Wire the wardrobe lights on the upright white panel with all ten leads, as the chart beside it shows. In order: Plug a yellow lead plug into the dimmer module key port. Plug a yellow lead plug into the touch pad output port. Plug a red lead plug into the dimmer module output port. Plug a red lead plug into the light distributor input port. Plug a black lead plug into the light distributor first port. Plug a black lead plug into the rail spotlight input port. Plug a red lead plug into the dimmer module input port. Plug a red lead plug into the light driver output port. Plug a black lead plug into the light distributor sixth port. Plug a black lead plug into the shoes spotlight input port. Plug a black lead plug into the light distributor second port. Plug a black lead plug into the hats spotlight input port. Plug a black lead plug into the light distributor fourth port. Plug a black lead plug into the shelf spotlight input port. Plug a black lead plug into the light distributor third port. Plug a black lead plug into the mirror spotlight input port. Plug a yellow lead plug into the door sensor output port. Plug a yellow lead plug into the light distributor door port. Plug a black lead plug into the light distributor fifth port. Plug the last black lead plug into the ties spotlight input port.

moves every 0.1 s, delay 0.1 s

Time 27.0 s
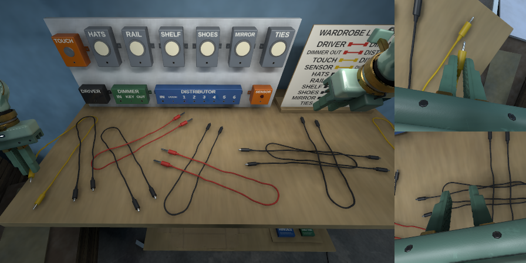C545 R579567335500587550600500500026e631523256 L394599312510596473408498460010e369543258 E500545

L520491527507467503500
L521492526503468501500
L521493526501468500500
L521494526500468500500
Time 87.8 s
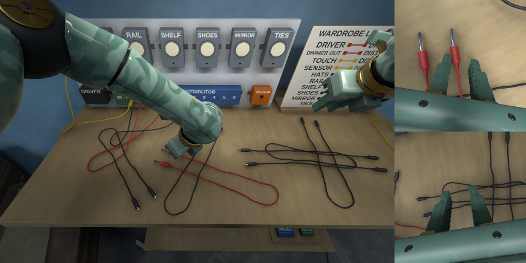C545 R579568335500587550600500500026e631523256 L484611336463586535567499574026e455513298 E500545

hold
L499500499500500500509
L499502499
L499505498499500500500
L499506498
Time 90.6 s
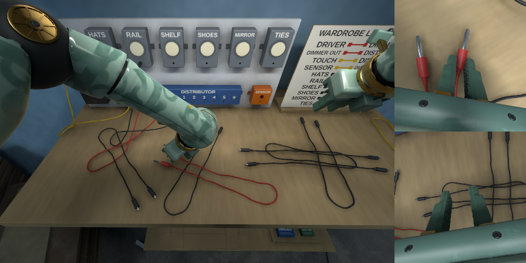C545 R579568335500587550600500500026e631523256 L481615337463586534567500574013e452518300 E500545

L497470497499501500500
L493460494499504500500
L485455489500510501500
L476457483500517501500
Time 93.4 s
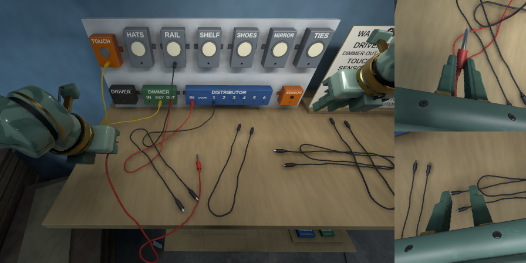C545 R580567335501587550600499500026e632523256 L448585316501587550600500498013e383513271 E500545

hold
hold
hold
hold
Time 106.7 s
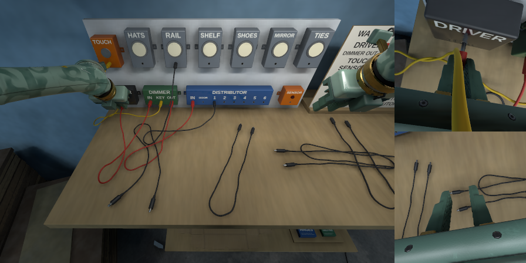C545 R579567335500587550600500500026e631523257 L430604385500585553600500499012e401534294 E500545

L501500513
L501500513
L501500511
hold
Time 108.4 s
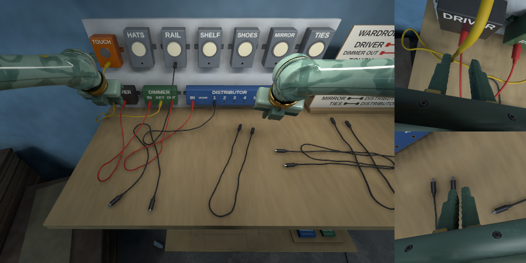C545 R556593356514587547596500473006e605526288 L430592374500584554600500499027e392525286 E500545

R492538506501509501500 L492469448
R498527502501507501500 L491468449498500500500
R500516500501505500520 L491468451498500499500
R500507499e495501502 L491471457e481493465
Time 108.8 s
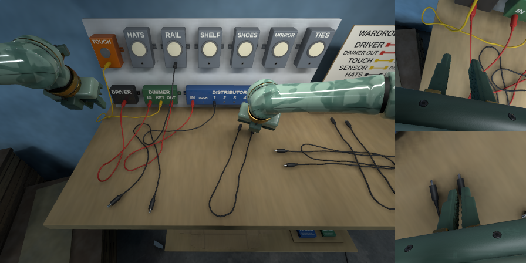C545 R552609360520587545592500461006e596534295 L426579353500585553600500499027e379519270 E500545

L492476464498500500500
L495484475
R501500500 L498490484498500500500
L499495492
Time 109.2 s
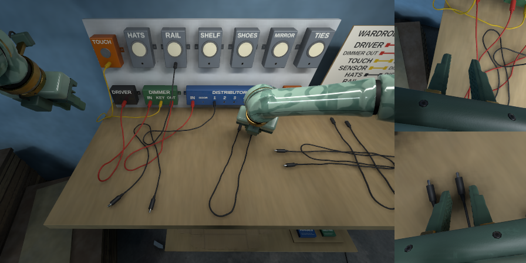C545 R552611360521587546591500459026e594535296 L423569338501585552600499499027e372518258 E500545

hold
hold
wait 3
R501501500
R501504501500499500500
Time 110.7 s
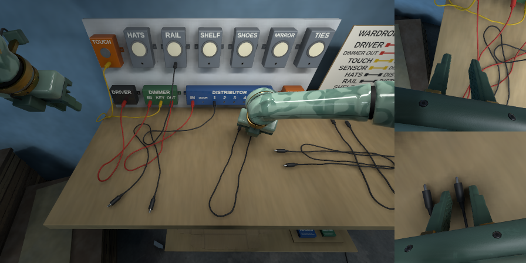C545 R553615362519587546592500461026e595538296 L423568336501586551600499499027e371517257 E500545

R500500500
R500500499
hold
hold
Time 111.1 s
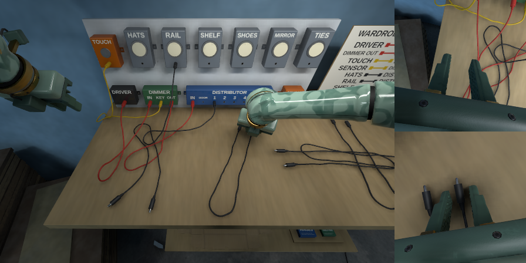C545 R553615362520587546592500461026e594538295 L423568336501586551600499499027e371517257 E500545

hold
hold
R500500499500500500474
hold
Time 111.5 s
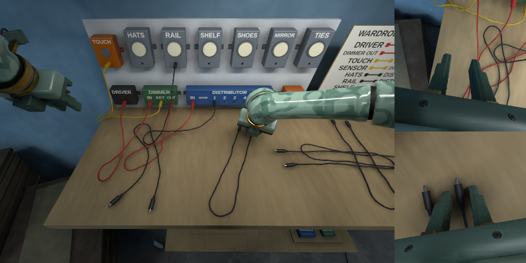C545 R553615362520587546592500461026e594538296 L423568336501586551600499499027e371517257 E500545

hold
hold
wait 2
R500492500
R503482501
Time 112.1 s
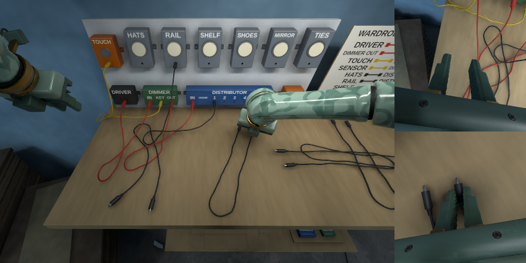C545 R553615362520587546592500461011e594538296 L423568336501586551600499499027e371517257 E500545

R512468503500499500500
R523460506500497500500
R539465513500491500500
R548477520501485500500
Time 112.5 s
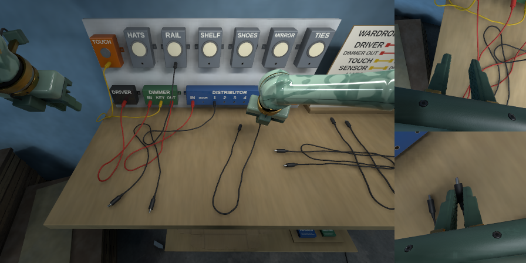C545 R560601364518587546593500464011e600532293 L423568336501586551600499499027e371517257 E500545

R541489529501480500500
R527497534501479499500
R512501528502483499500
R503502518502488499500
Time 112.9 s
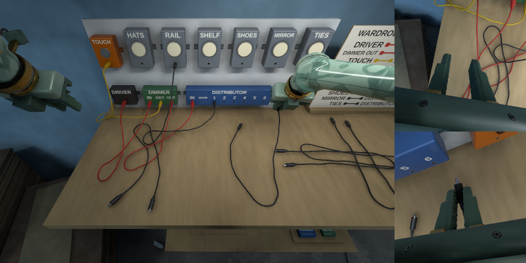C545 R574598376504587549600500491011e608534287 L423568336501586551600499499027e371517257 E500545

R500501508
R499499503500498500500
R500499500500499500500
hold
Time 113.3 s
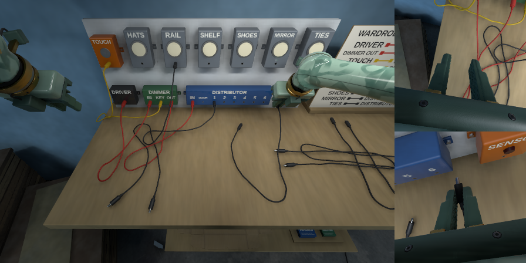C545 R575598379500587550600500499011e607537288 L423568336501586551600499499027e371517257 E500545

R500500499
R499500499
R494501499
R489502500e494497504
R485506501501500500500
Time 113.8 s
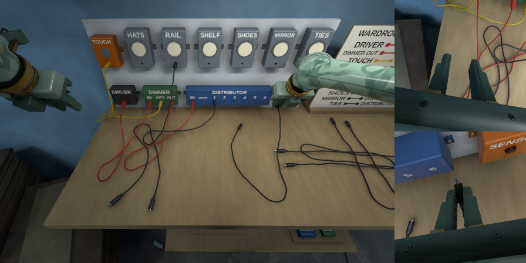C545 R574598379500587550600500499011e606537288 L423568336501586551600499499027e371517257 E500545

R483508502
R486510504
R492509506501500500500
R496505506
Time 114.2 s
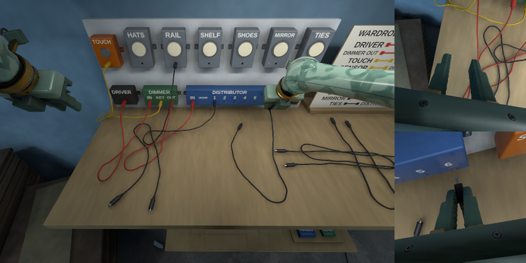C545 R568602380500586551600500499011e603537291 L423568336501586551600499499027e371517257 E500545

R499501506
R500499506
R501500507
R500500508
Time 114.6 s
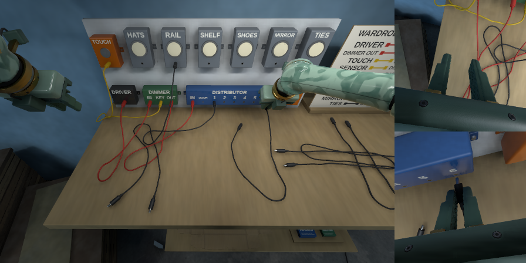C545 R567603383500586551600500499011e600539293 L423568336501586551600499499027e371517257 E500545

R500500508
R500500510
R501500510
hold
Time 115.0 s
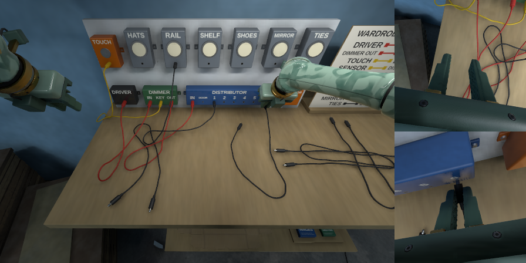C545 R567603386500586550600500500011e597540295 L423568336501586551600499499027e371517258 E500545

R501500509502501500500
hold
hold
hold
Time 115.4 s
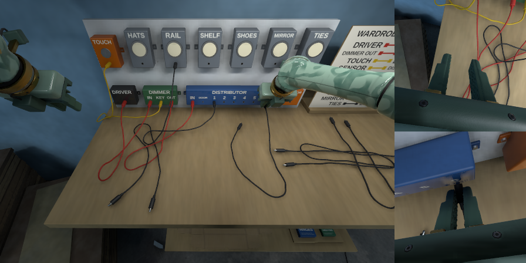C545 R567603387500587550600500499011e596540295 L423568336501586551600499499027e371517258 E500545

hold
R500501507
R500501508
R501501509
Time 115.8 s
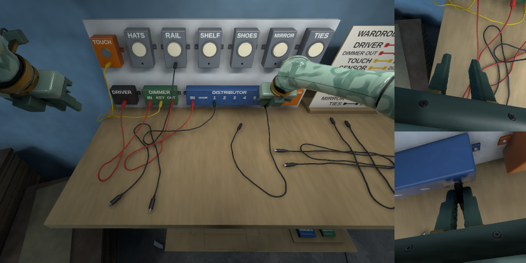C545 R567603387500587550600500499011e596540296 L423568336501586551600499499027e371517258 E500545

hold
hold
hold
R500500504
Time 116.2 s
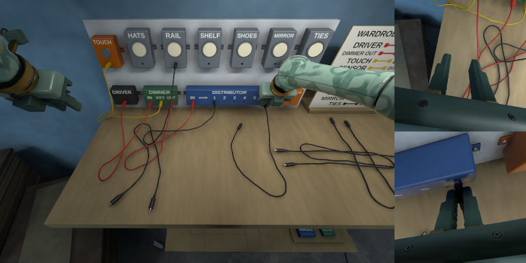C545 R567603387500587549600500499011e595541296 L423568336501586551600499499027e371517258 E500545

R500500500502500500514
R499500499
hold
hold
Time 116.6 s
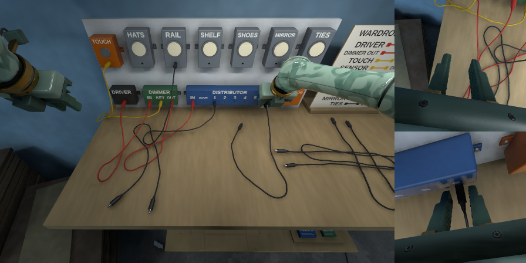C545 R566603386500586550600500499025e597540294 L423568336501586551600499499027e371517257 E500545

R501498499
R501493497
R500486491
R497479476
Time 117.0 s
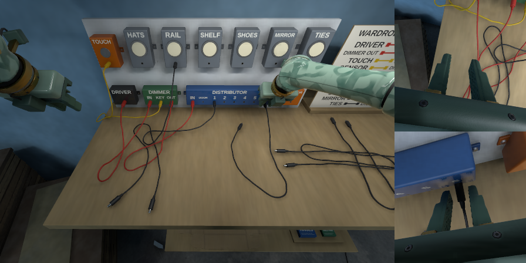C545 R567601385500586551600500499025e597539294 L423568336501586551600499499027e371517257 E500545

R496477461500501500483e528476481
R492480449500504501500
R487486443499508501500
R481493442499511500500
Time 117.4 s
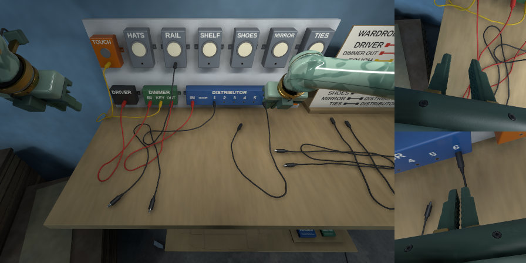C545 R564593369502585552600500495005e608531287 L423568336501586551600499499027e371517257 E500545

R474497447499513500500
R464503470498514501500
R457509496498514501500
R459519521499514500500
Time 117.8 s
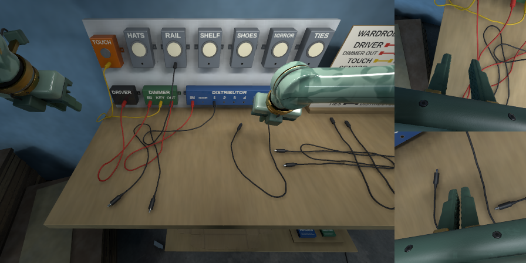C545 R552592353511586551597501476005e608526287 L423568336501586551600500499027e371517257 E500545

R469526534499514500500e445514530
R481532530499514501500e455518521
R490533519500513501500
R497527509501510500500
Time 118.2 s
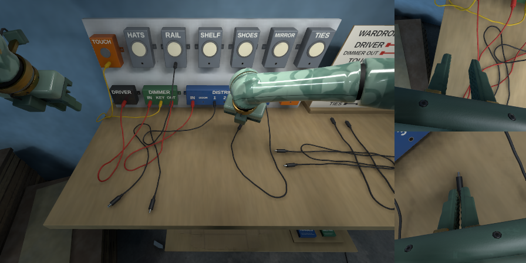C545 R541604364522586546590501457005e587531298 L423568336501586551600499499027e371517257 E500545

R499518503501507500521
R500508501
hold
hold
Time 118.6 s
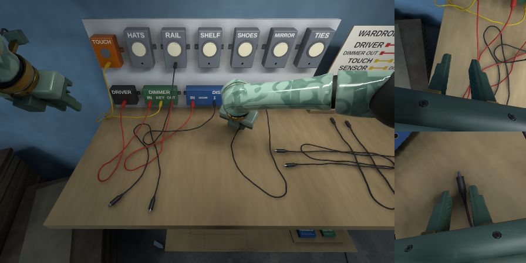C545 R540611366526586545586501449026e580536301 L423568336501586551600499499027e371517257 E500545

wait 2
R501500500
R502502501
R503504502499500500500
R503504503
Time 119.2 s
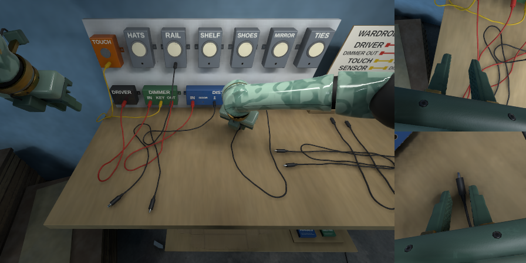C545 R541611366525586545586501449026e580537301 L423568336501586551600499499027e371517257 E500545

R503504502499499500500
R503504502
R503504502
R503504502
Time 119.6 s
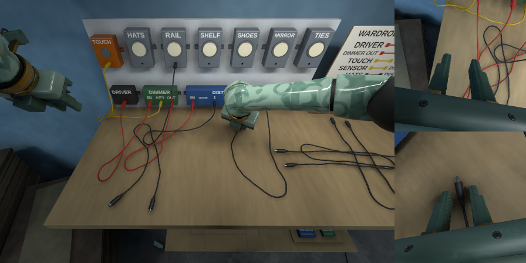C545 R542613367525586544587500450026e580538301 L423568336501586551600499499027e371517257 E500545

R502504502500499500500
R502504502
R503503503
R500500500
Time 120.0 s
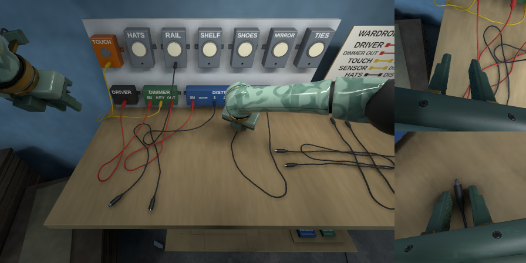C545 R543615368525587544587500451026e580539301 L423568336501586551600499499027e371517257 E500545

R500500499
hold
hold
hold
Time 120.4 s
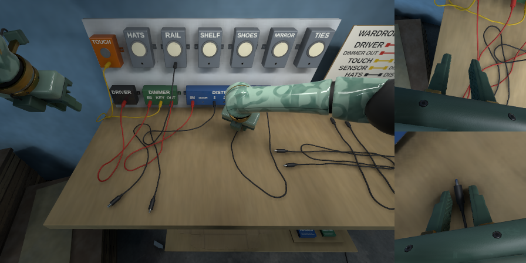C545 R543615368525586544587500451026e580539301 L423568336501586551600499499027e371517257 E500545

hold
R500500499500500500474
hold
hold
hold
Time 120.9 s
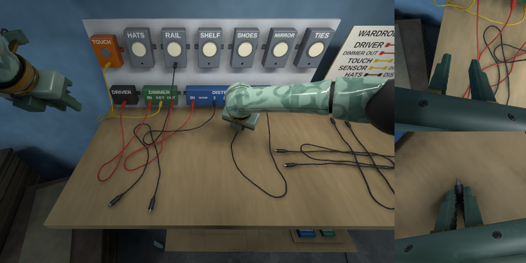C545 R543615368525586544587500451011e580539301 L423568336501586551600499499027e371517257 E500545

hold
hold
R500499500500500500515
hold
hold
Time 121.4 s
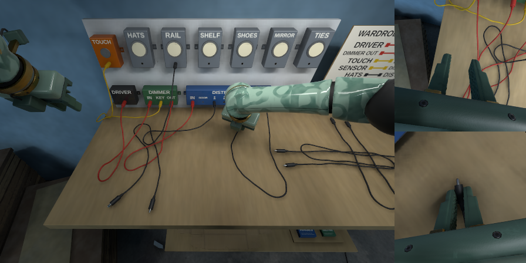C545 R543615368525586544587500451025e580539301 L423568336501586551600499499027e371517257 E500545

hold
R500498499
R500493499
R500488499
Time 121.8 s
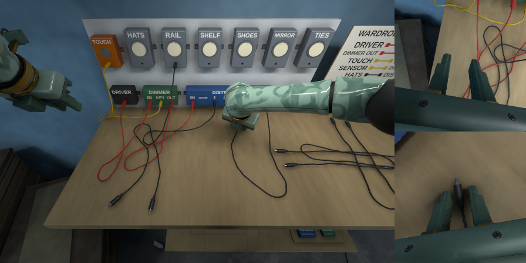C545 R543614368525586544587500451026e580539301 L423568336501586551600499499027e371517257 E500545

R499488499500501501500
R499491498
R499496498499500500500
R500498499
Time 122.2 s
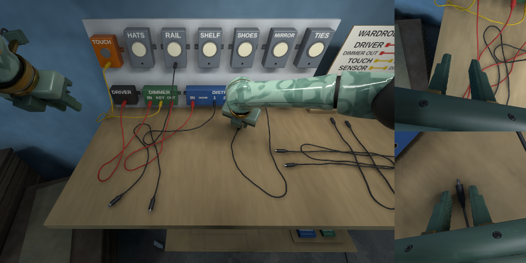C545 R542611368525587544587501450026e581537300 L423568336501586551600499499027e371517257 E500545

hold
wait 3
R499501499
R499503498
R499505498
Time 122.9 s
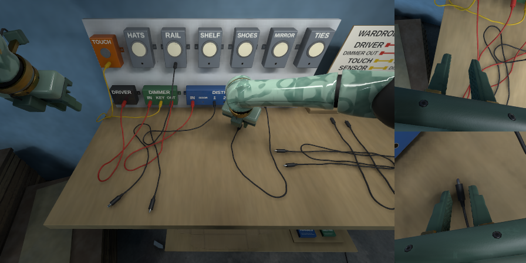C545 R542610367525587543587500450026e581537300 L423568336501586551600499499027e371517257 E500545

R498505498
R498505498501499500500
R499505498
R501505499
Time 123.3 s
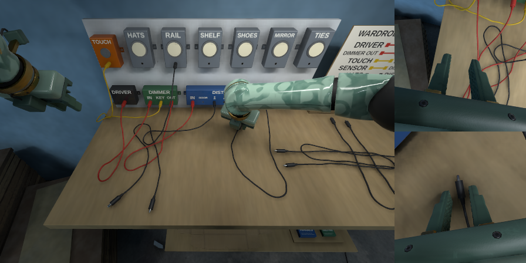C545 R541612367524587544587500451026e581538301 L423568336501586551600499499027e371517257 E500545

R502504502
R502503503
R503503503
R503503503
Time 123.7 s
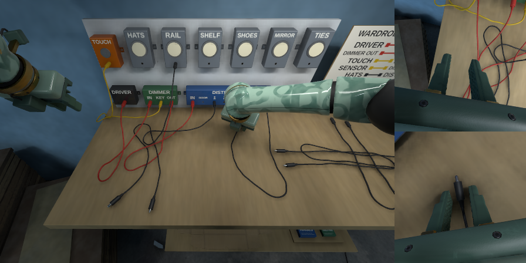C545 R542614367524586544587500451026e581539301 L423568336501586551600499499027e371517257 E500545

R504503503
R500500499
hold
hold
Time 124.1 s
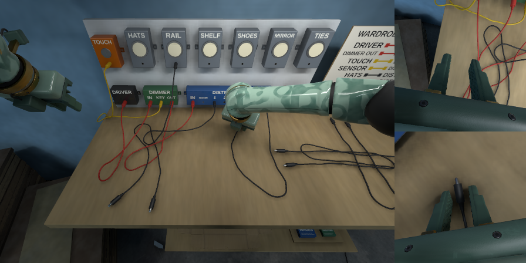C545 R543615368524587544587500451026e581540301 L423568336501586551600499499027e371517257 E500545

hold
hold
hold
R500500499500500500474
hold
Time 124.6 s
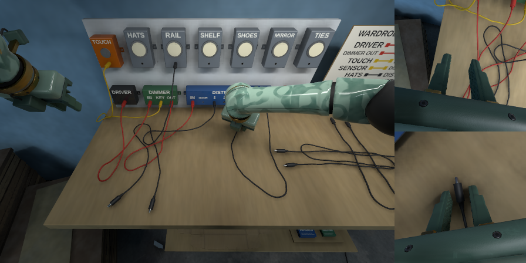C545 R542615368524586544587500451026e581540301 L423568336501586551600499499027e371517257 E500545

hold
R500499500
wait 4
R500499499
hold
hold
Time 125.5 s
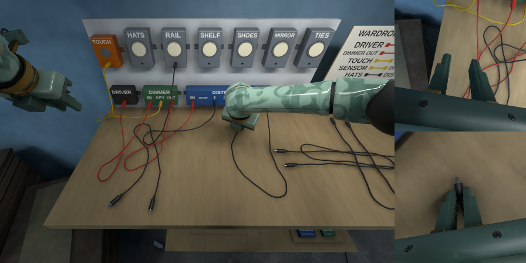C545 R542614368524586544587500451010e581540300 L423568336501586551600499499027e371517257 E500545

hold
R500492499
R500482497
R501465492
R502452488500498500500
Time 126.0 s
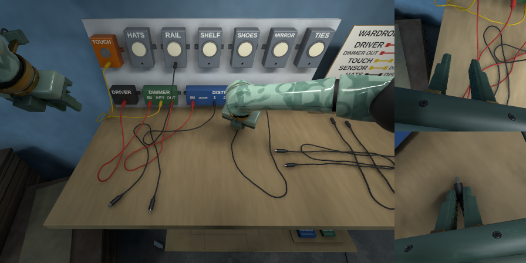C545 R542611367524586544587500451010e582538300 L423568336501586551600499499027e371517257 E500545

R504442492500494500500
R505438497500490500500
R505435500500486500500
R506435502500485499500e517471486
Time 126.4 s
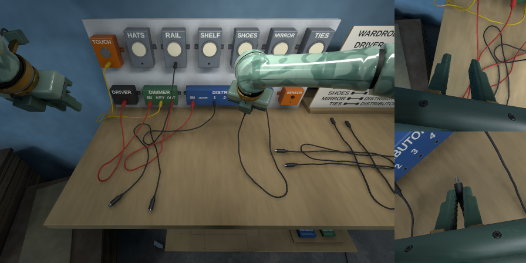C545 R544589364520586546591501458010e589525297 L423568336501586551600499499027e371517257 E500545

R507437509500484499500e510476489
R506442518500484499500
R505459529500484500500
R503479534501485500500
